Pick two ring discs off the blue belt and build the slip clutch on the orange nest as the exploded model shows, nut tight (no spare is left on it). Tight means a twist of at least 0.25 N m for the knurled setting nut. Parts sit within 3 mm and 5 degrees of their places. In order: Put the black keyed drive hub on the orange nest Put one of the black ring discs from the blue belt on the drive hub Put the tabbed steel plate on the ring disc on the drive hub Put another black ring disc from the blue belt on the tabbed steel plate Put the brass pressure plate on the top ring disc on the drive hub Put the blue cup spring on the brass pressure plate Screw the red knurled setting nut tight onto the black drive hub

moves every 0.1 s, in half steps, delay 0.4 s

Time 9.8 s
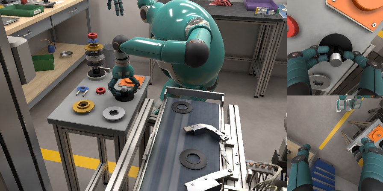C532 R461584589499600500548500412126t500425646i512574647m488574647e477532662 L480649479500600500598500517030t500525629i512479630m488478630e546586444

Re500500500 L508436541500526500500t500488495i500510496m500511496e489470507
L512452569500528500500t500486494i500511495m500512495e475478510
L516478589500528498500i500512494m500513494e459492512
L519494597500526498500e451496514
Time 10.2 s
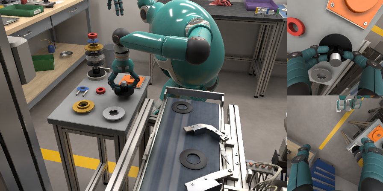C532 R461584589499600500548500412126t500425646i512574647m488574647e477531662 L480639480500600500599500510030t500525629i512478630m488478630e546582445

L519500597500524500500t500486493e445496519
L517500581502520500500
L511500557502514500500
L505500532500508500500
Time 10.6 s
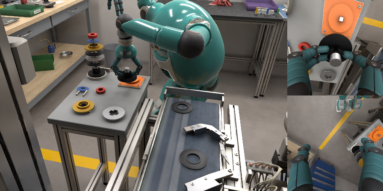C532 R461584589499600500548500412126t500425646i512574647m488574647e477532662 L484632498500600500599500489029t500525629i512479631m488478630e538579448

L501500512
hold
hold
hold
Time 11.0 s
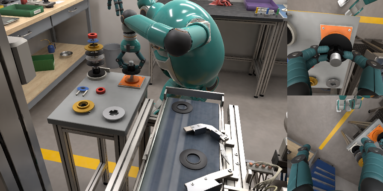C532 R461584589499600500548500412126t500425646i512574647m488574647e477532662 L486632511500600499598500478029t500525629i512479631m488478630e530578451

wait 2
L502510500
L502524500500502498500
L502530498
L500532498500502500500
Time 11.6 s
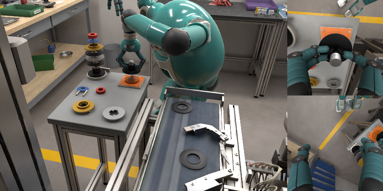C532 R461584589499600500548500412126t500425646i512574647m488574647e477532662 L486632511500600500598500478029t500525629i512479631m488478630e530578451

L502530500
L502524502
L500520500
L500518500
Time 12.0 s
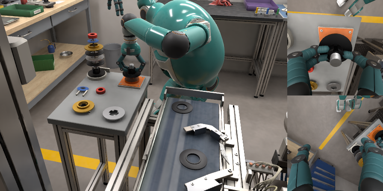C532 R461584589499600500548500412126t500425646i512574647m488574647e477532662 L487638511501600500597499477029t500525629i512479631m488478630e529582450

L500510500
hold
hold
Lt500493497i500506498m500507498
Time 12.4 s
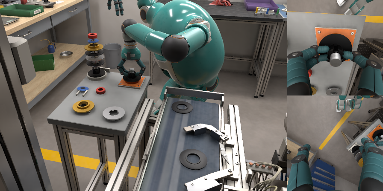C532 R461584589499600499548500412126t500425646i512574647m488574647e477532662 L487643511500600500597499477029t500525629i512479631m488478630e529585450

L500500500t500499500i500501500m500501500
Lt500502500i500499500m500499500
L500496500t500503500i500497500m500497500
L500482500t500504500i500496500m500496500
L502464498t500508501i500491500m500491500e508474499
L507442491500496500500t500506501i500492500e516464499
L515430485500488500500t500503500e528460498
L528448473500462498500e547466488
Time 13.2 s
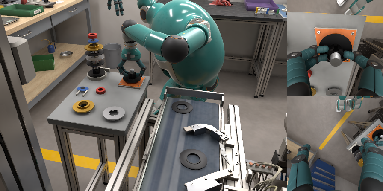C532 R461584589499600500548500412126t500425646i512574647m488574647e477532662 L487642511500600500597500477035t500528630i512476631m488476631e529584450

L537474465500438498500
L544494458500426500500
L550502453498424500500
L554506451498424498500
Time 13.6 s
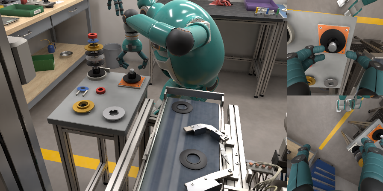C532 R461584589499600499548500412126t500425646i512574647m488574647e477532662 L490629508500600500600500490048t500534630i512468631m488468631e536576449

L552508453500424498500
L552512453500424500500
L552514453500424500500
L552516451500424498500
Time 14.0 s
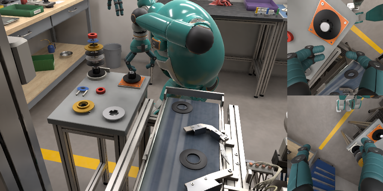C532 R461584589499600499548500412126t500425646i512574647m488574647e477532662 L501629498501600500589500545048t500533630i512468631m488468631e553574445

L550516453500426498500
L550516453498424500500
L550516453498424500500
L552516453500424498500
